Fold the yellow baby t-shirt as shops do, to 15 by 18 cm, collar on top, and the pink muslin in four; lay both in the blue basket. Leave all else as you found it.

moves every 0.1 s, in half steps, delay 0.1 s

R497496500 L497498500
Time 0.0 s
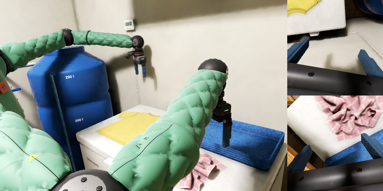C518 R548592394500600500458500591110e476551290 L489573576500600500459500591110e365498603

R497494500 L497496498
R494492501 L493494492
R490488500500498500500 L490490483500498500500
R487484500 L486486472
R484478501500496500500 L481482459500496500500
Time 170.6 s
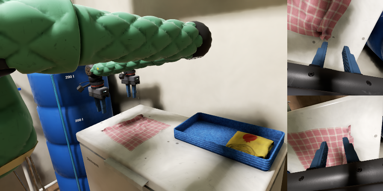C518 R438596482500600499428501570031e535512407 L474596531498600496426501567034e356498540

R487564528 L519534524504504498500e534526495
R490562527501500498500 L517532525504504498500e536522495
R489552524 L515528521502502497500
R491540518 L512520514502502497500
R494524511 L507512508
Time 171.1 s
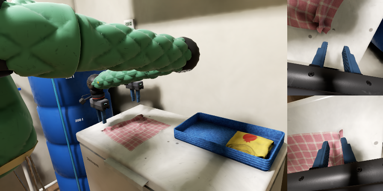C518 R435614490500600499428500570027e527523413 L479606539499600499428500569034e362502540

R495512504 L505504504
R498502499
hold
hold
hold
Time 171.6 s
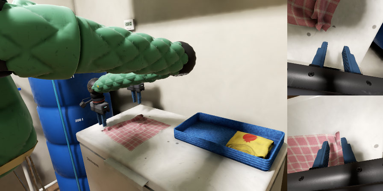C518 R434618492500600500429500570027e525526414 L480608540500600499428500570034e363503540

hold
L502500494
L504502488500500500505
L507504480
L512508474501500498510
L515512469
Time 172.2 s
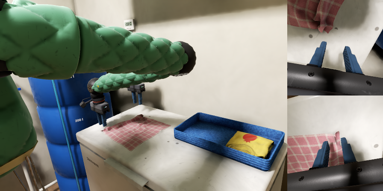C518 R434618492500600500429500570027e525526414 L482609538500600499428500570044e364504539

L517514467502502501505
L517516463
L517518463500500500504
L515520466
L510524473
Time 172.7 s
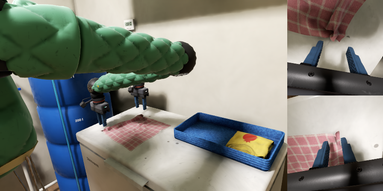C518 R434618492500600500429500570027e525526414 L487615529500600500429500570053e370507538

L506528482
L502534487e526524492
L500534493
L500528497
L500520497
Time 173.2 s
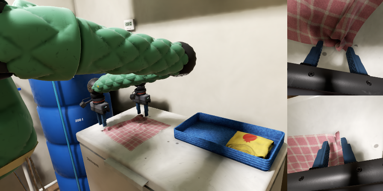C518 R434618492500600500429500570027e525526414 L488624526500600500429500570053e374511537

L500510497
hold
L500498497
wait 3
L500498497
L500500497
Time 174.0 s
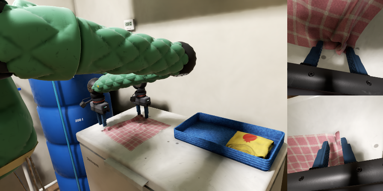C518 R434618492500600500429500570027e525526414 L488627526500600500429500570053e375513537

L500500497
L500500497
L500500497
L500502497
L500502497
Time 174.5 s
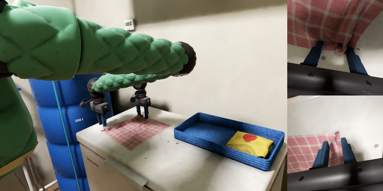C518 R434618492500600500429500570027e525526414 L488628526500600500429500570053e375514536

L500502497
hold
hold
hold
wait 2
L496502499501500498507
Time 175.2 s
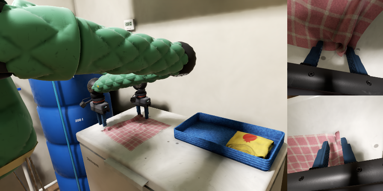C518 R434618492500600500429500570027e525526414 L488628526500600500429500570053e375514536

L494502501501500498514
L495502504500500500500
L494502505500500500507
L492502504500500500500
L492502504500500500507
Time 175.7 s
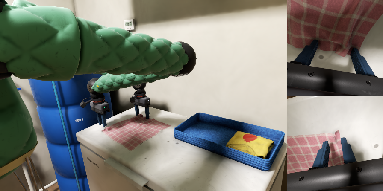C518 R434618492500600500429500570027e525526414 L487628528500600501429500570073e374514537

L492502504
L492502504500500500507
L493502502
L493502502500500500507
L492502504
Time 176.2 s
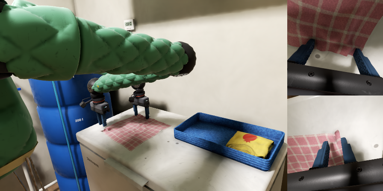C518 R434618492500600500429500570027e525526414 L486628529500600501429500570094e373514537

L492502504500500500507
L494502505
L495502504500500500507
L493502502
L493502502
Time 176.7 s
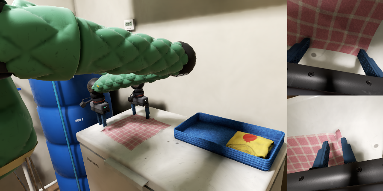C518 R434618492500600500429500570027e525526414 L484628531500600501429500570108e372514537

hold
hold
hold
R500498497 L497494498499500502500
R500500497 L497486498
R500500497 L500478497
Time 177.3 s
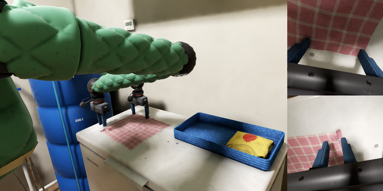C518 R434618492500600500429500570027e525526414 L484627532500600500429500570108e371514537

R500500497500500500497 L498474496500500500491
R500502497 L496480499
R500504497 L492492504500500500470
R500504497 L486496512
R498504499 L480496517500500500479
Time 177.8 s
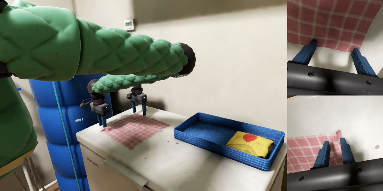C518 R434620492500600499429500570024e525527414 L482624533500600500429500570078e369512538

R498504499 L479496519
R500504497500500500497 L479496519500500500479
R500502497 L477496518e497504500
R500502497 L479496515500500500491
R500500497503500500500 L486496512
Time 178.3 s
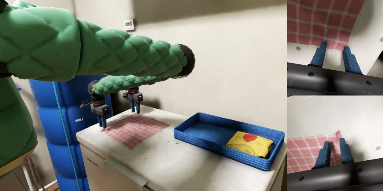C518 R434621492500600499429500570021e525528414 L476624539500600500429500570028e363511539

R500500497 L488498509
hold
hold
hold
R501498496
R501506496 L500502497
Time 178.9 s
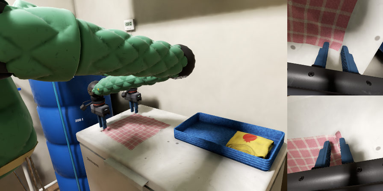C518 R434622493500600500429500570021e525528414 L474624540500600499429500570028e361510539

R500516497 L500508497
R500520497 L500512497
R500518497 L500508497
L500502497
R500500497
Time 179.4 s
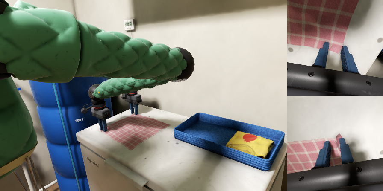C518 R434627492500600500429500570021e524531414 L474626540500600499429500570028e362512539

hold
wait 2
R501498498 L503498492
R501500498 L507500490
R500502497 L506504492
R500502497 L501504496
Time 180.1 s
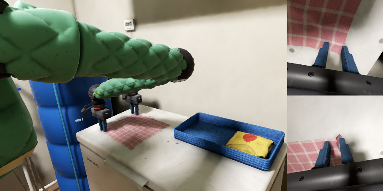C518 R434627492500600500429500570021e524531414 L475627540500600499429500570028e362512539

R500502497 L498504496
R498502499 L500502497
R500502497 L500504497
R500502497
hold
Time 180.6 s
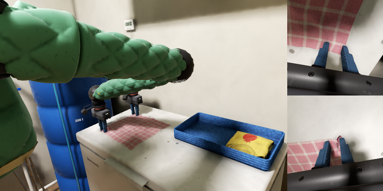C518 R434628492500600500429500570021e524531414 L475628540500600500429500570028e363513539

L498502496
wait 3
R500502497500500500497 L501502496500500500497
hold
R501502496 L502502494
R502500494500500500497 L500502493500500500497
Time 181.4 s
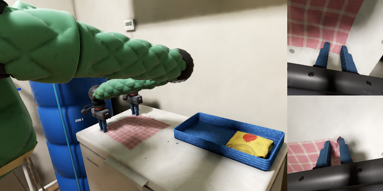C518 R434628492500600500429500570018e523531414 L476628540500600500429500570025e363513539

L500502493
R501502496500500500497 L500502493500500500497
R502502494 L502502491
R502500494500500500497 L503500492500500500497
R504500495 L503502492
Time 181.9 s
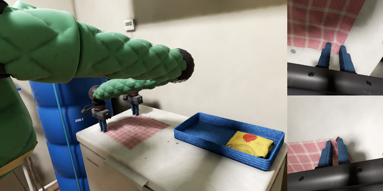C518 R434628492500600500429500570009e524531414 L476628539500600500429500570016e364513539

R502502497500502500497 L502502494500500500497
L499502494
L498502496500500500497
hold
L498502496500500500497
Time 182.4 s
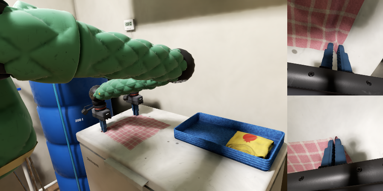C518 R434628492500600500429500571004e524531413 L477628539500600500429500570010e364513539

hold
L499502494500500500497
R501500496
L500502497
R500502497
hold
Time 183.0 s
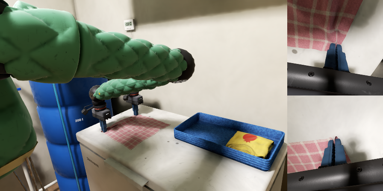C518 R434628492500600500429500571004e524531413 L477628538500600500429500570002e364513539

L498502496500500500508
hold
hold
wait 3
R501498496 L501500496
R501496496 L501498496
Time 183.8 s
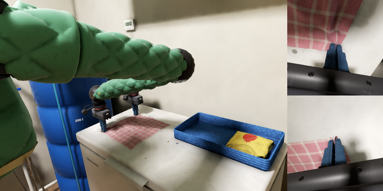C518 R434628492500600500429500571004e524531413 L477628538500600499429501570002e364513539

R500488497 L501490496
R500480497 L501482496502500501500
R499474494500498500497 L502472494
R500470493 L505466494
R500464493 L506460495
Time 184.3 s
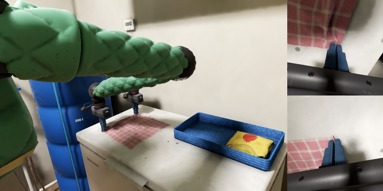C518 R434624491500600500429500570002e525529413 L477624538500600500429500570002e364512539

R500458493500500500508 L505456494
R502454491 L507454490
R506450489 L511450488
R507450488 L511448488e521480498
R508450486 L511448488e521480498
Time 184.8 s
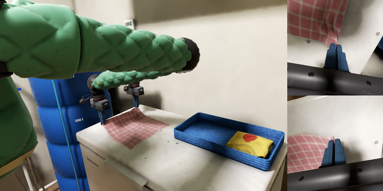C518 R435612490500600500429500570003e528523412 L479612536500600500429500570002e363506539

R508450486 L512448487e514488498
R507450488 L512448487
R507448488 L511446488
R506450485 L511448488
R508450486 L512448487
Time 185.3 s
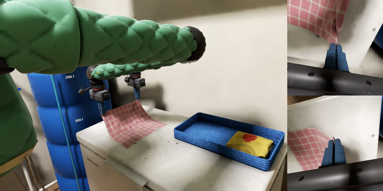C518 R438599487500600500429500570003e532515410 L483598534500600500429500570002e364499540

R507450488 L512448487
R504450488 L511448488
R503450490 L509448492
R501448496e500492500 L504446495e514480498
R496446499e502482501 L497444500
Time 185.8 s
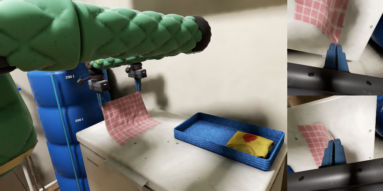C518 R439585485500600500429500570003e535507407 L486585532500600500429500570002e364494540

R494448501e499476504 L496446502
R494448501e495476506 L494448501
R494448501 L496444502
R494450501 L496446502
R496454499 L496452502
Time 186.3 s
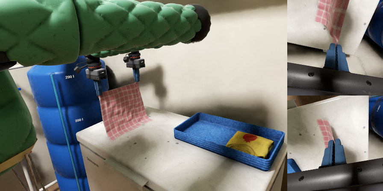C518 R438572486500600500429500570003e535499408 L484571533500600500429500570002e361486540

R497456500 L499452502
R496462499 L497460500
R496468499 L497466500
R496472499 L498472499
R498478499 L500476497
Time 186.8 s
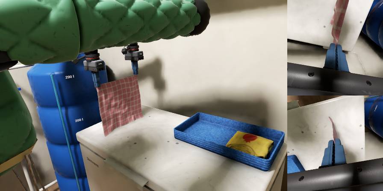C518 R437562487500600500429500570003e535494408 L483560534500600500429500570002e359482540

R498484499 L500482497
R498490496 L500490497
R498494496 L500494497
hold
hold
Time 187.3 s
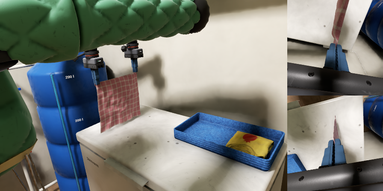C518 R437559487500600500429500570003e534492409 L483557534500600500429500570002e358480539

hold
hold
hold
hold
hold
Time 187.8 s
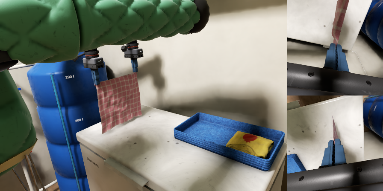C518 R437559487500600500429500570003e534492409 L483558534500600500429500570002e358480539

hold
hold
hold
hold
hold
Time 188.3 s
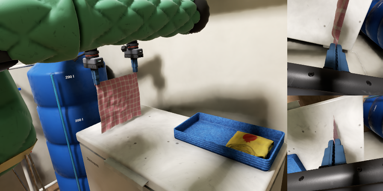C518 R437559487500600500429500570003e534492409 L483558534500600500429500570002e358480539

hold
hold
R501500496 L501498496
R504504495 L502500494
R506506492502500501500 L506504492
R508506489 L508506489
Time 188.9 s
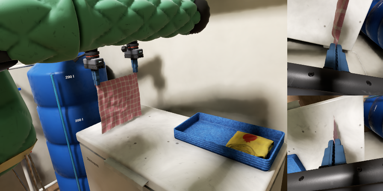C518 R437560487500600500429500570003e535492408 L484558534500600500429500570002e359480539

R512508484 L512508484
R515508479 L517508480
R522508474 L521506475
R524510471 L525506473
R524518471 L526516472
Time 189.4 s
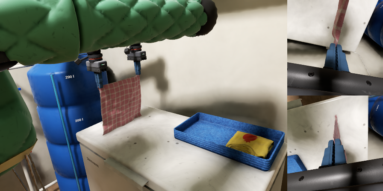C518 R442563482500600501429499570003e538494404 L488561529500600500429500570002e363482539

R522526474 L523526472
R523530475 L522530474
R522530474 L523530475
R523530472 L523530472
R523530472 L523530472e544518490
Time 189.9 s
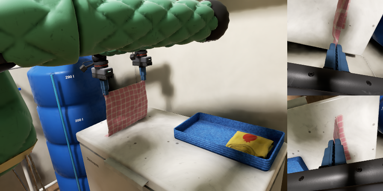C518 R448571476500600500428499570003e544498396 L495569523499600500429500570002e371486538

R523530472 L523528472e544520490
R523530472 L523528472e542526491
R522528474 L522530474e543524489
R522530474 L523530472e547528487
R525530473e513520472 L523528475
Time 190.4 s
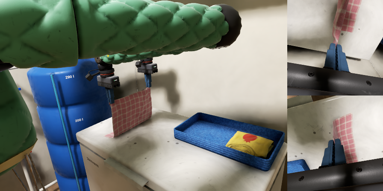C518 R455581469500600500429499570003e548503389 L501578516500600500429500570002e380489536

R523528475 L525526473
R523530472 L523528472
R521532471 L523532472
R522528474 L525528473
R523530475 L522530474
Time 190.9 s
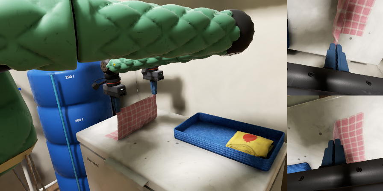C518 R462589463499600501429499570003e552507380 L508587510499600500429500570002e388494534

R525530473 L523530472
R522528474 L523528475501500498500
R521528475 L521528475
R519526477 L517526477
R517522480 L516520482
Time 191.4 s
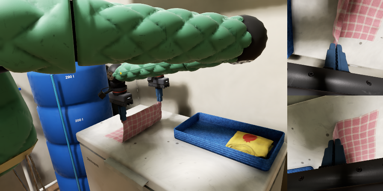C518 R469598456499600500429499570003e556511372 L514596503500600500429500570002e396499531

R512516484 L515516483
R508512486 L510512487
R506510489 L506510489
R503506492 L503506492
R501502496 L501502496
